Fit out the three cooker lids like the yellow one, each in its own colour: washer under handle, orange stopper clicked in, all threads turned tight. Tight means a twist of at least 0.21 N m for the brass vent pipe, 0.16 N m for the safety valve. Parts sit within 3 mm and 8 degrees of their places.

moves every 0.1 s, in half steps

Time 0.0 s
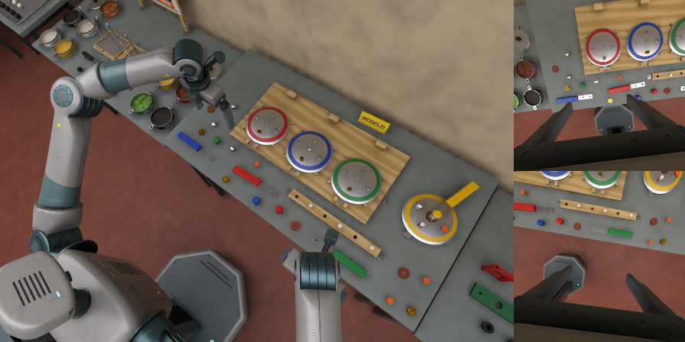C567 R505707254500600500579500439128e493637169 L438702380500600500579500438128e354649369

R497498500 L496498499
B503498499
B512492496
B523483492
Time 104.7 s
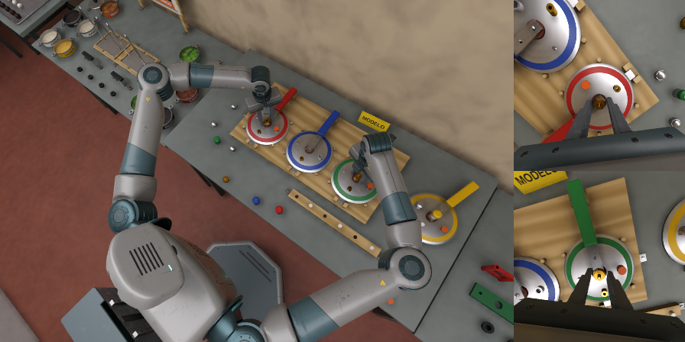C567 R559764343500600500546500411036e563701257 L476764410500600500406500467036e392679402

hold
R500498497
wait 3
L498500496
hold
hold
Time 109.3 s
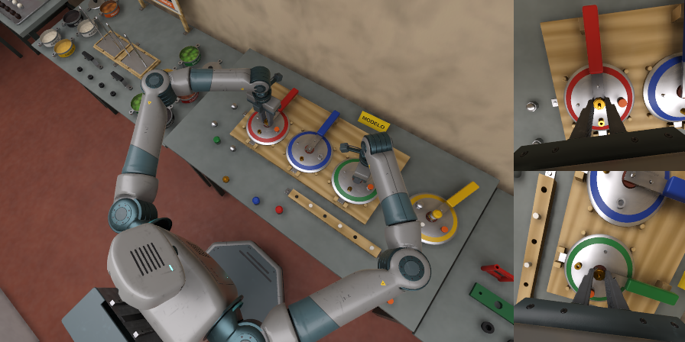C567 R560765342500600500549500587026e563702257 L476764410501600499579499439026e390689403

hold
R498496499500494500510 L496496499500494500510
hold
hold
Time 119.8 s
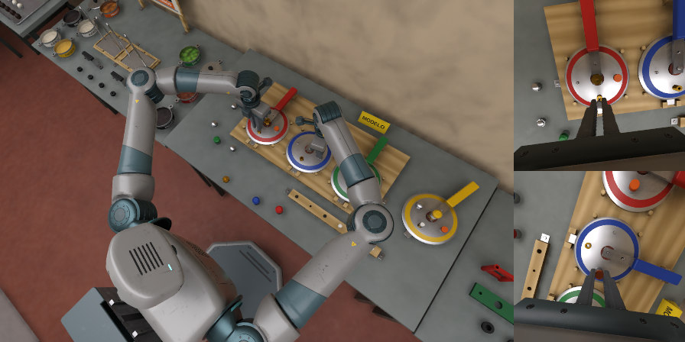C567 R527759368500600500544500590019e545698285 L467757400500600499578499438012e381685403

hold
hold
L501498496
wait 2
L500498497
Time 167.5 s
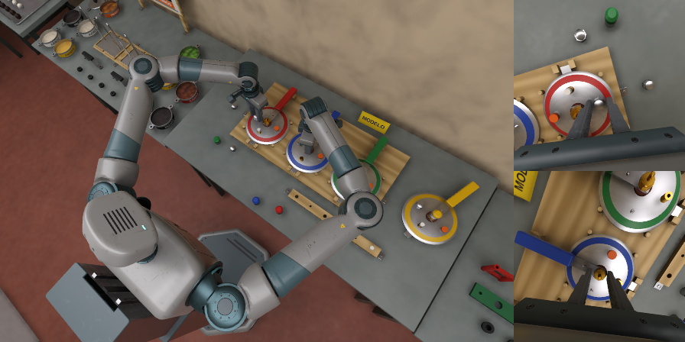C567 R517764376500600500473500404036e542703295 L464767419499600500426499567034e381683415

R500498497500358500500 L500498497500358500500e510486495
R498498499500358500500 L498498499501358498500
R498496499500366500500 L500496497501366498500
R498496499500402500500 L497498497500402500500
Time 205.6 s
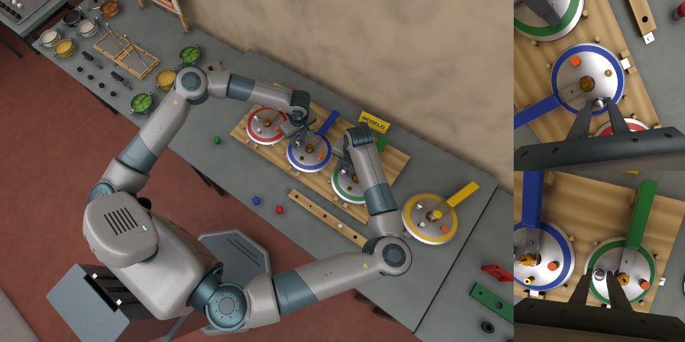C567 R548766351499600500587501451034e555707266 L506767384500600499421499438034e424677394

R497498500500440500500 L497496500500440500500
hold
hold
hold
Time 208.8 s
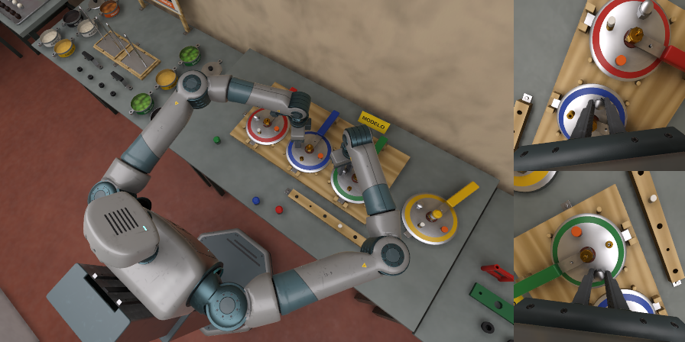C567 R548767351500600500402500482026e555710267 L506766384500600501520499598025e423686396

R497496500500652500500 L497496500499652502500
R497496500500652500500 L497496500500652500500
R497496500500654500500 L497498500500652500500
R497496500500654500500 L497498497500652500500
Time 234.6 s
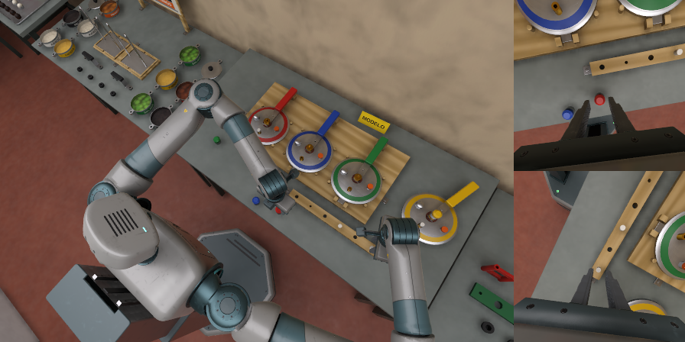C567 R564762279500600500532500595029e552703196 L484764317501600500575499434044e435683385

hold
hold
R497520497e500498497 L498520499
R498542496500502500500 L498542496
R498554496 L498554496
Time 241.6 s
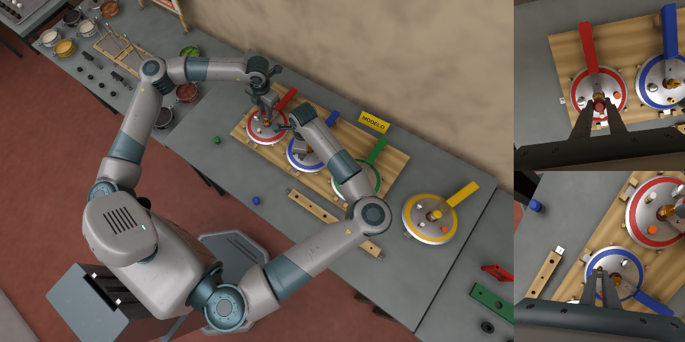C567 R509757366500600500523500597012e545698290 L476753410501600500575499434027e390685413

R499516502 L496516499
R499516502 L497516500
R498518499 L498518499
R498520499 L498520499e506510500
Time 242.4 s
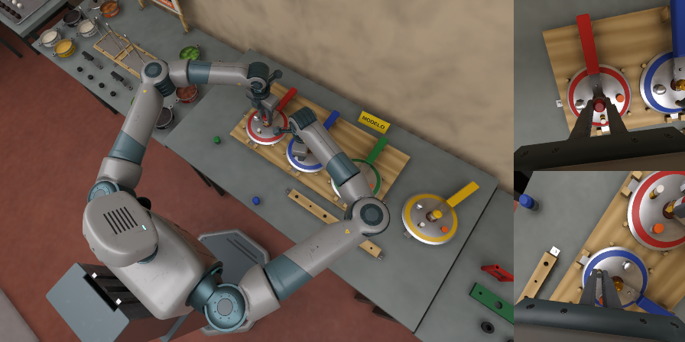C567 R509763366500600500523500597012e545702290 L476760410501600500575499434027e389688413

hold
hold
hold
hold
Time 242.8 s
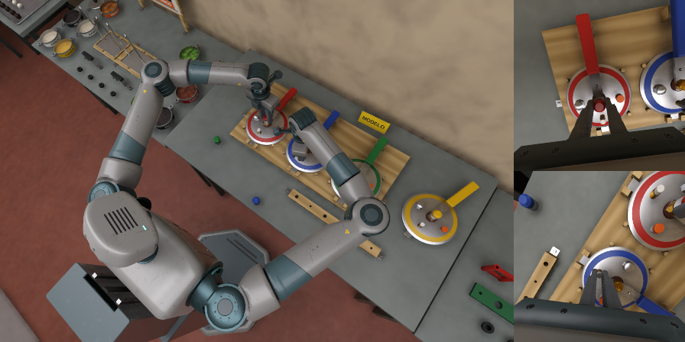C567 R509764366500600500523500597012e545702290 L476760410501600500575499434027e390688413

L498498499500500500510
hold
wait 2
L497484497
L497456497
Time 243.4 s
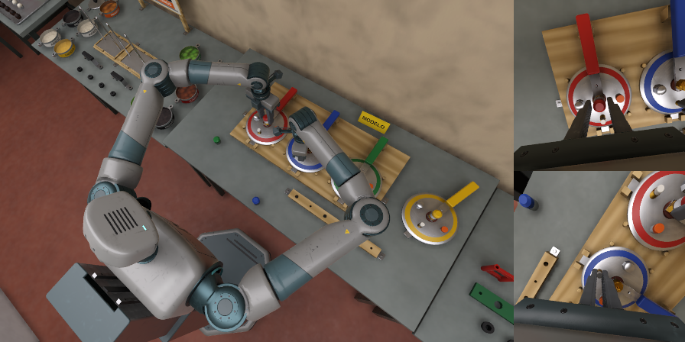C567 R509764366500600500523500597012e545702290 L476760410501600500575499434037e390688413

R500500497502500501511 L490422499
L473396503
L448386508
L415388514
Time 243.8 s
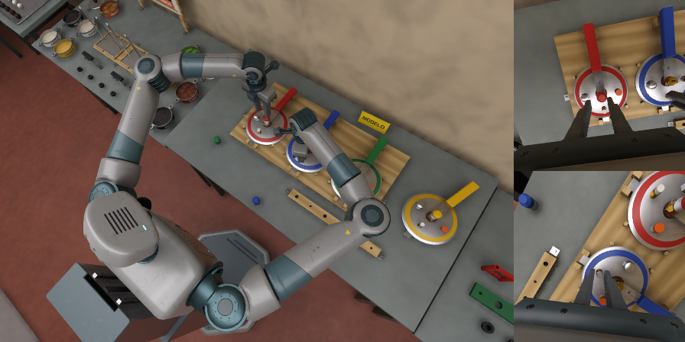C567 R509764366500600500523500597023e545702290 L473746411502600500575499434037e386681413

L385410520
L362442526500498500500
R497482500 L346474529e359496514
R498454499 L341492529e352504507
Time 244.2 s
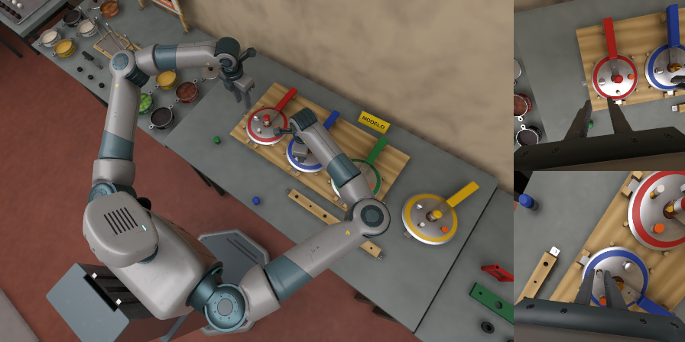C567 R509763366499600500523500597023e545702289 L453735415502600500575499434037e366676415

R490432502 L338496530499498502500
R476428506498498499500 L338498527
R450442515500498500521 L338498527499498502500
R421466525498496499500 L338498530
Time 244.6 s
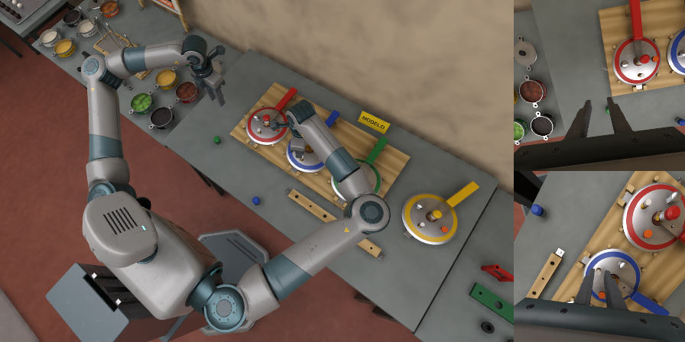C567 R507754367500600500523500597023e544696292 L430734419502600500576498435037e341679415

R394484535500496500500 L338498530
R370494544 L338498530500498503500e365526461
R358498549500496500500 L339498528e369526453
R352498550500496500500 L339498528e374528447
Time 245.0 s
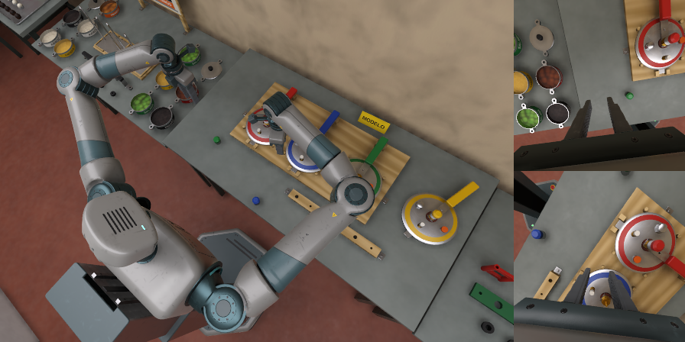C567 R487751374500600499521501598044e534695305 L401734425502600500576499436037e317683409

R351498548500494500500 L349498526
R349498550502494501500 L364498523500498500500
R349498550502494501500 L392498518
R349498550 L421498512
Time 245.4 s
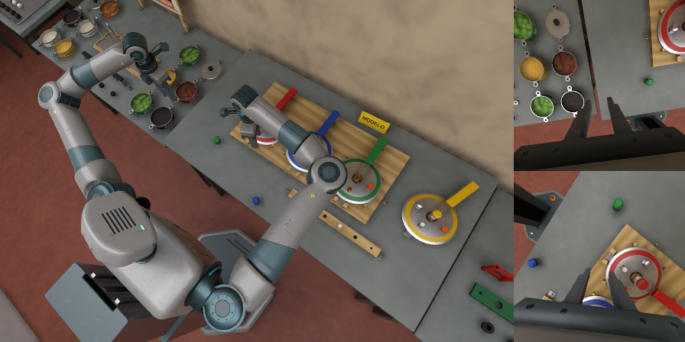C567 R463751383500600499518501598044e519694320 L378735430502600500577498436037e300688400

R349498550502494501500 L451498505
R351498551 L475498502
R359498548502494501500
R373498541
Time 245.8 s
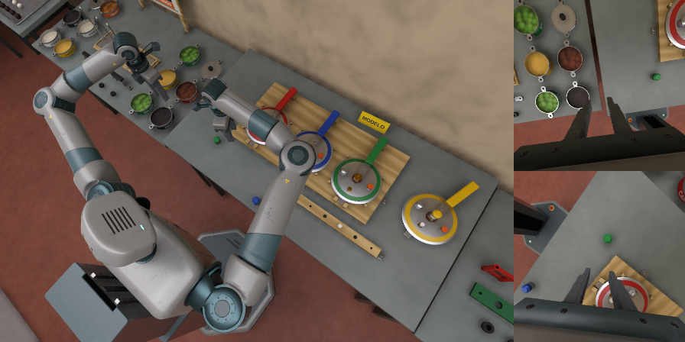C567 R442751391500600499515501599044e499693332 L372735431502600500577498436037e296690397

R396504532503496500500
R425516523
R447538515
R461564509
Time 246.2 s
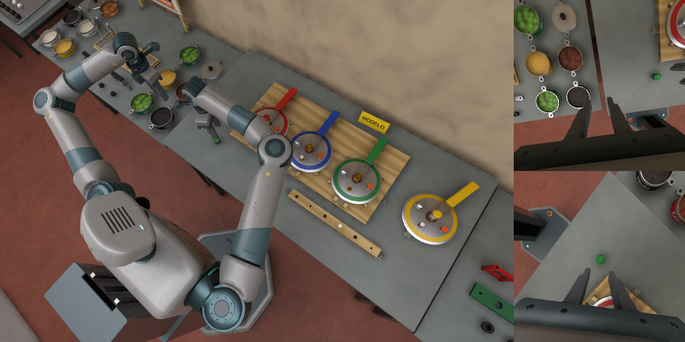C567 R424754397500600500513500599044e486693338 L371735431502600500577499436037e296690397

R469570502
R479558500
R487534497
R494516498500500500500
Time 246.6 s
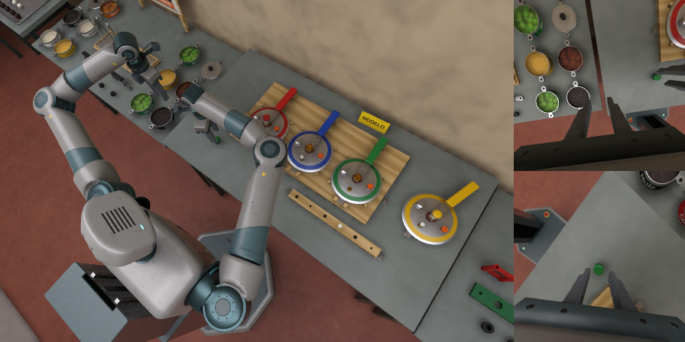C567 R420764397500600500513500599044e482699339 L372735431502600500577499436037e296690397

hold
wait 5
R503496497 L501496496
hold
hold
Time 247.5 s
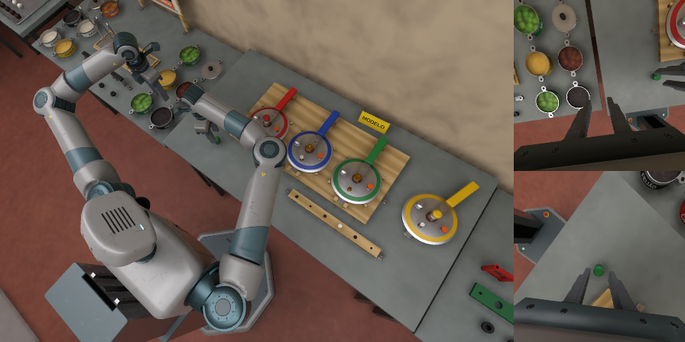C567 R420765397500600500513500599044e482700339 L372734431502600500577499436037e296690397

hold
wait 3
R501520496500488500500
R501542493500480500500
R501556493500480500500
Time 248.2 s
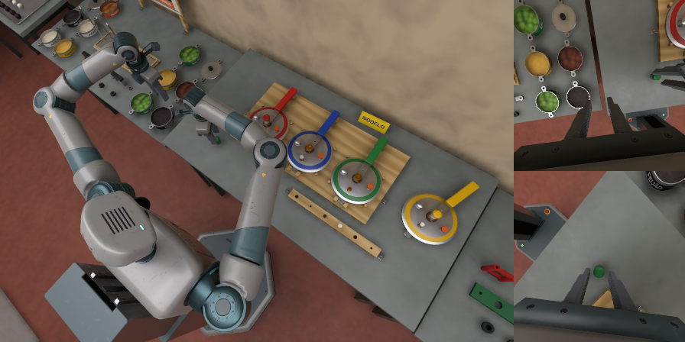C567 R420768397500600499507501600044e482701339 L372734431502600500577499436037e296690397

R501550496
R501534496
R500518497
hold
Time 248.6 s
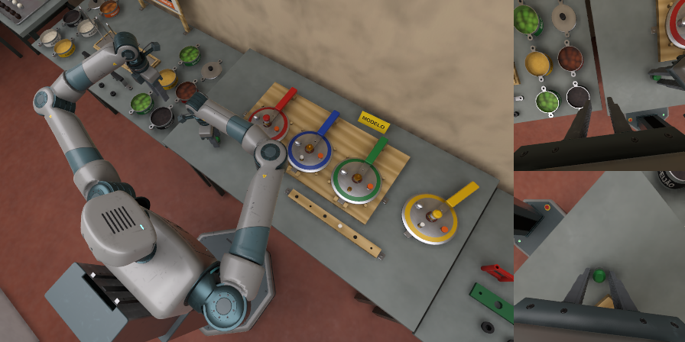C567 R420774397500600499504501600044e483705339 L372734431502600500577499436037e296690397

hold
hold
R500498497500500500460
R500498497500500500460
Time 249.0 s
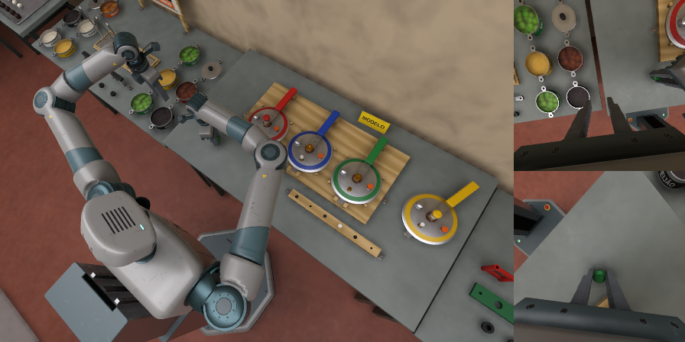C567 R420774397500600499504501600029e482705339 L372734431502600500577499436037e296690397

R500498497500500500471
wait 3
R501468496
R504436495
R518400492
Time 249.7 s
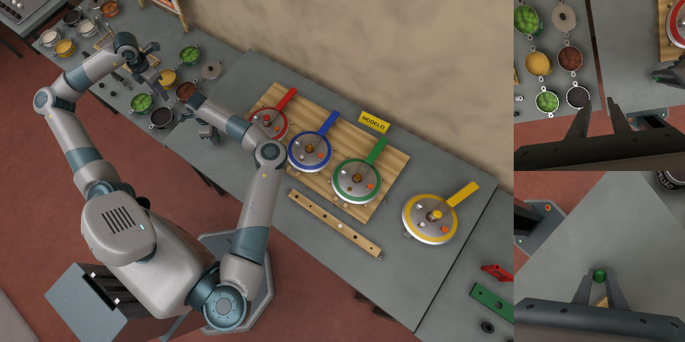C567 R420773397500600499504501600027e483703339 L372735431502600500577499436037e296690397

R536386483
R567388471
R596400459
R624432448 L503498497
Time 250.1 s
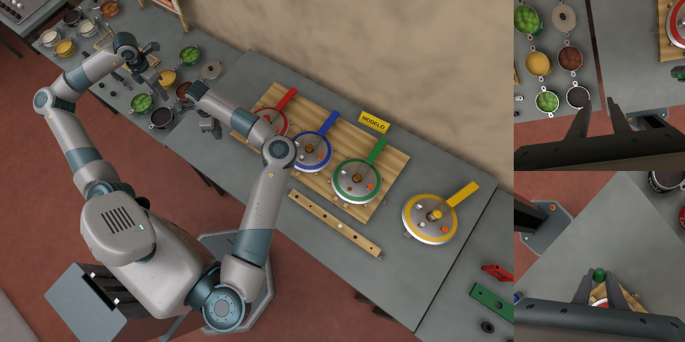C567 R429754394500600500504500600027e491693336 L372734431502600500577499436037e296690397

R642462442
R651486437
R655494436
R655498436
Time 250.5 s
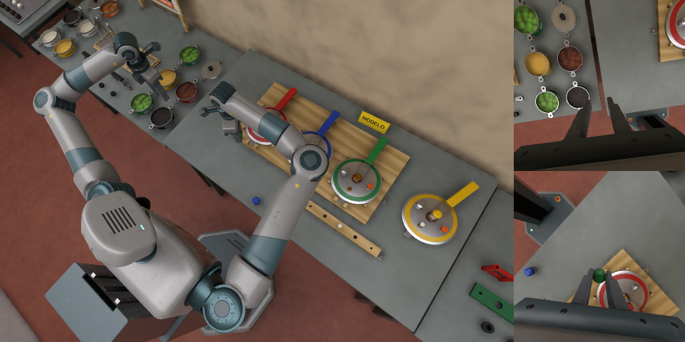C567 R452749385500600500504500600027e512691325 L372735431502600500577499436037e296690397

R657498434
R657498434
R658498435
R658498435
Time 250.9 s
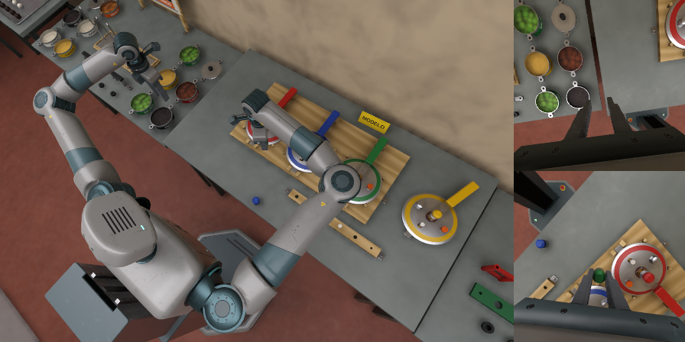C567 R474749376500600500504500600027e531692309 L372735431502600500577499436037e296690397

R657498437
R655498436
R655498436
R655498436
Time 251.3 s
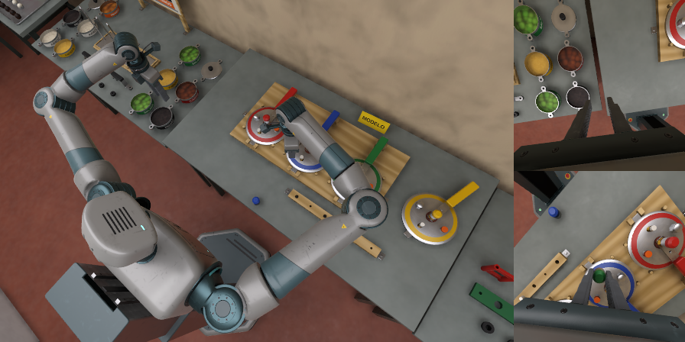C567 R503749365500600500504500600027e544693291 L372735431502600500577499436037e296690397

R657498437
R658498435
R657498434
R657498434
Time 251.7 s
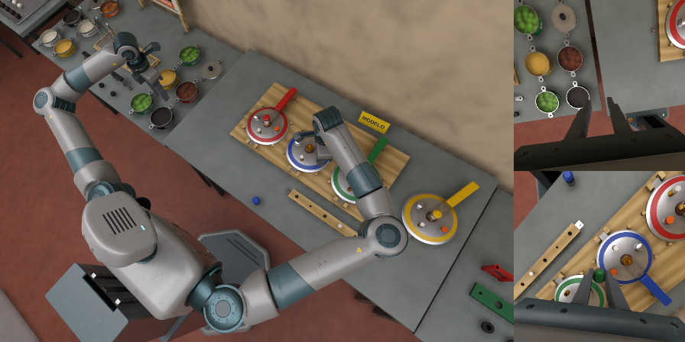C567 R525749356500600500503501600027e552695275 L372735431502600500577499436037e296690397

R654498437
R642498442
R622498449
R591500462
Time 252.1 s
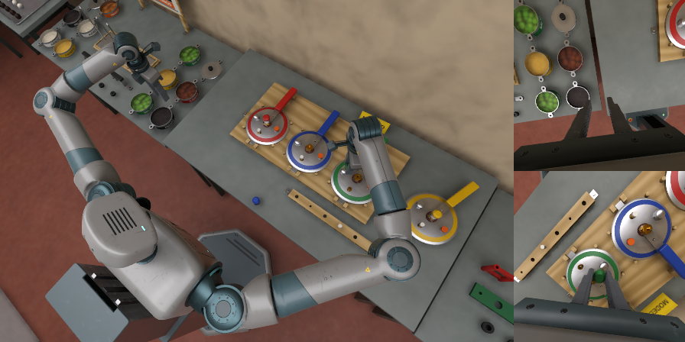C567 R551749346499600499503501600027e556695262 L372734431502600500577499436037e296690397

R563504472
R536510483
R516514490
R504514495
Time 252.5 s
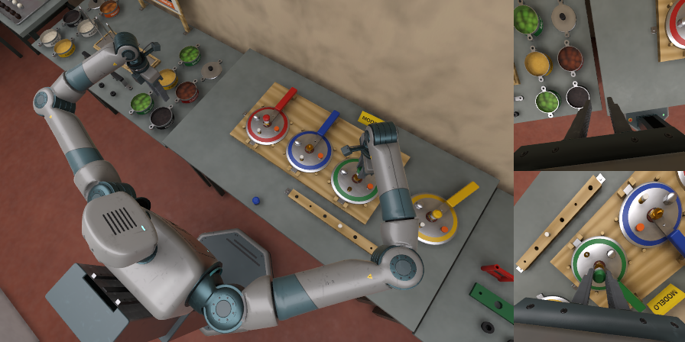C567 R559751342500600499504501600027e557696259 L372735431502600500577499436037e296690397

R500510497
hold
R500502497
hold
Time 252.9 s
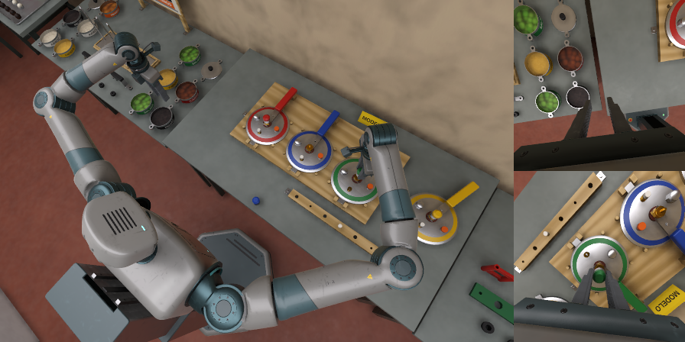C567 R559752342500600499504501600027e557697258 L372735431502600500577499436037e296690397

hold
hold
R498504499
R498510499
R498516499
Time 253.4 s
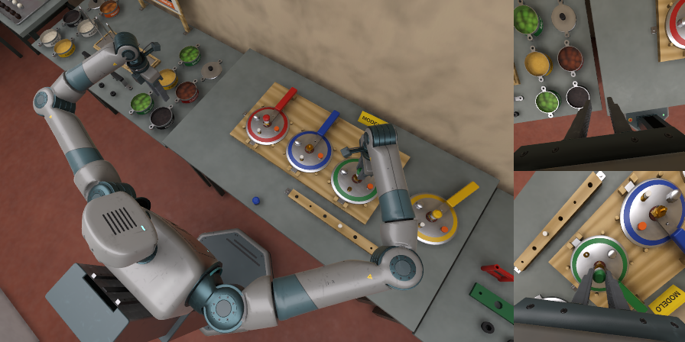C567 R559753342500600499504501600027e557697258 L372734431502600500577499436037e296690397

R498518499
R500520497
R500522497
R500522497
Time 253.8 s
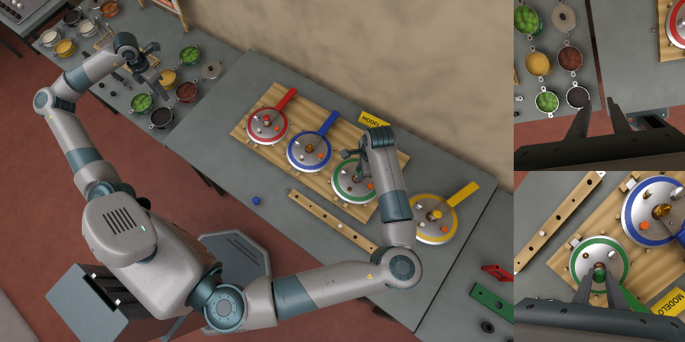C567 R559756343500600499504501600027e557699258 L372735431502600500577499436037e296690397

R500522497
R500514497
R500508497
hold
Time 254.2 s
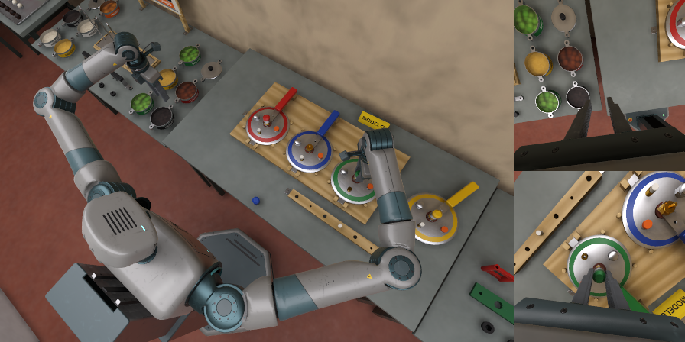C567 R559760343500600499504501600027e557701258 L372735431502600500577499436037e296690397

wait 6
R498500499
hold
hold
R500500497502500501510 L511506484500500500506
L525516468
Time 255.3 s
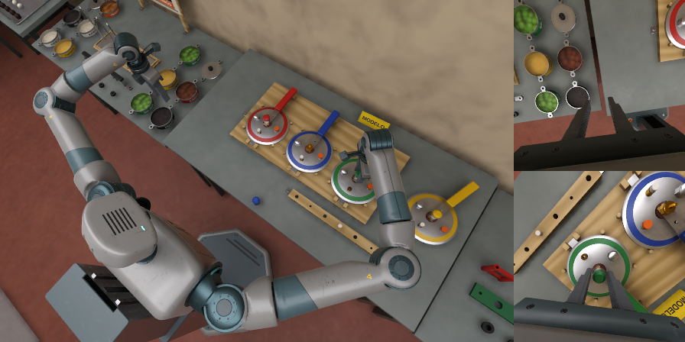C567 R559760343500600500504500600037e557701258 L373735430502600500577499436043e296690397

L548524441
L569526419
L588528397e552484531
R500494497 L601528382e571476540
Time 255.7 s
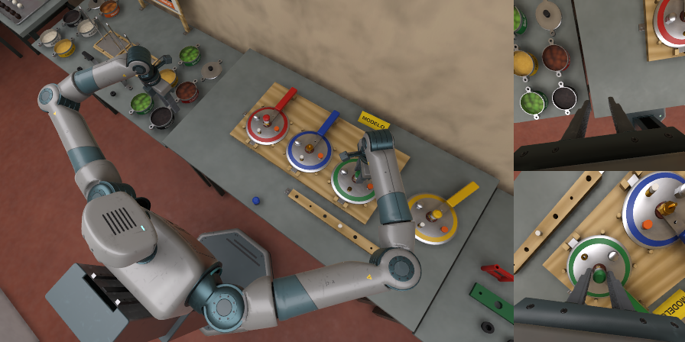C567 R559760343500600500504500600037e557701258 L384740418501600500577499436043e300690400

R500470497 L608528371e583470545
R498442496 L610528368
R495426485 L610528365
R488426468500500500491 L610528365498500499500
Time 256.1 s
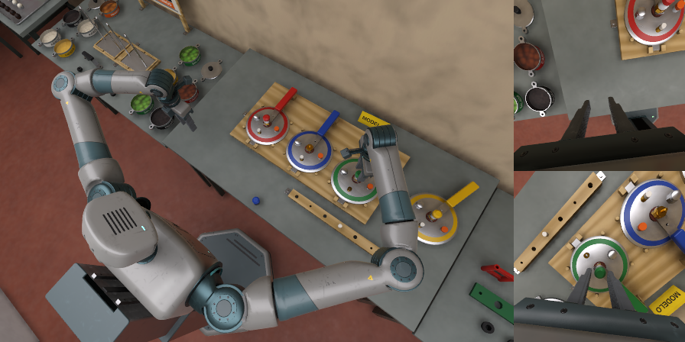C567 R559754342500600500504500600037e557698258 L399744400501600501577500436043e314685407

R477450441 L612528367e656472549
R469472416 L613528365
R460490392 L613528365
R455496377 L613528365e693480523
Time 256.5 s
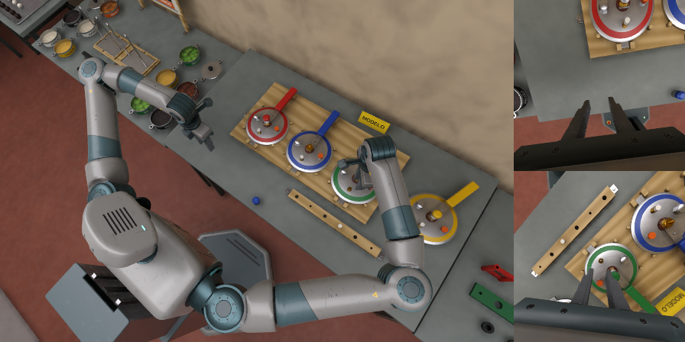C567 R554747329500600500504500600028e559696247 L419750376501600501577500436043e340681415

R450498368 L612528367e703486508
R449498366 L612528367e708490494
R452500377 L612530367e707494480
R459502394 L612530369
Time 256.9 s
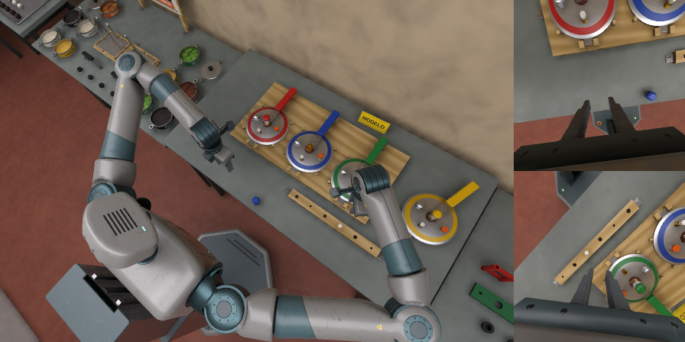C567 R547747308500600501504499600028e559696228 L437754355501600501577500436043e373678415

R467510419 L612530369
R473526443 L608530371
R472556468e497516473 L599530382e666516432
R468582485 L584528398
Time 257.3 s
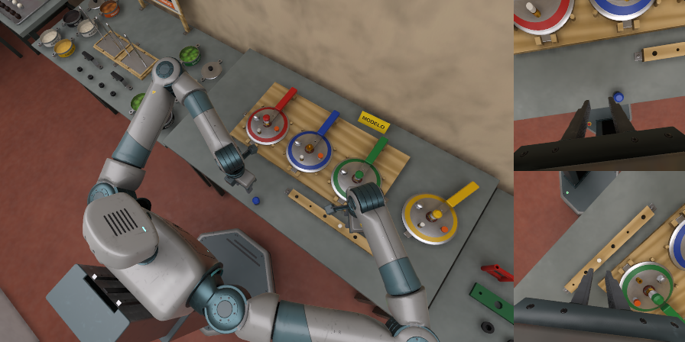C567 R543751300500600500504500600028e558698217 L453759337501600501577500436043e405679406

R469578497 L562522424498500499500
R476556500 L543516447499500502500
R484528500 L525514471
L512516489
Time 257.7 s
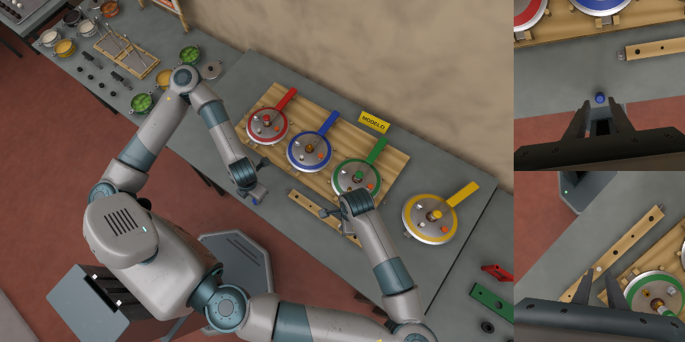C567 R539762299500600500504500600028e558701217 L462762327500600500577500437043e419681398

R496502499 L504514498
L500510503
L499504502
hold
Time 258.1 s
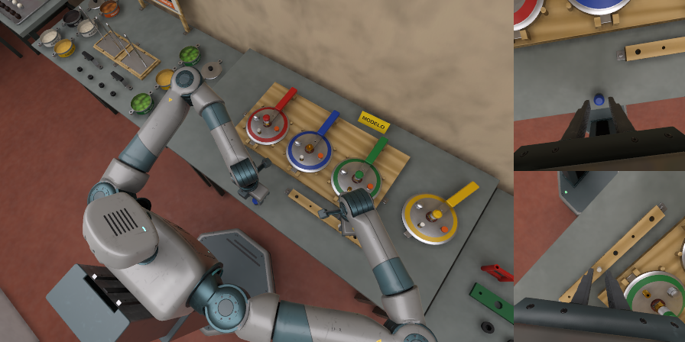C567 R539763299499600500504500600028e558702217 L463764327500600500577500436043e419683398

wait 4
R496496502 L496500502
R495496503 L493500502
hold
hold
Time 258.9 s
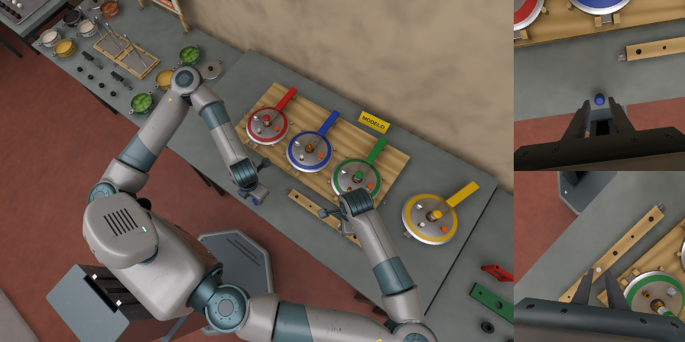C567 R539762299499600500504500600028e558702217 L462765327500600500577500436043e419683399

L497498500
hold
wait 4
R497520497 L497522497
R498542496 L498544496
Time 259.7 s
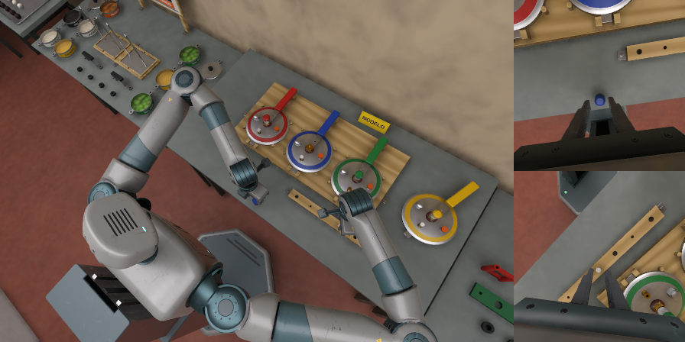C567 R539764299499600500504500600028e558702217 L462766327500600500577500436043e419683399

R498554496 L498556496
R500550500 L500550497
R498534499 L498534499
R497518500
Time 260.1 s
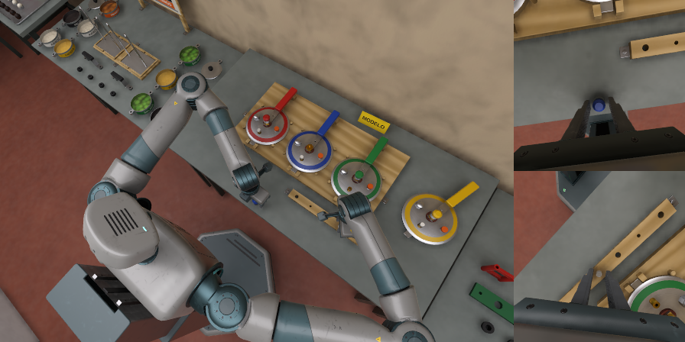C567 R539771299499600500504500600028e558705217 L463773327500600500577500436043e421690398

L496508499
hold
R498500499
hold
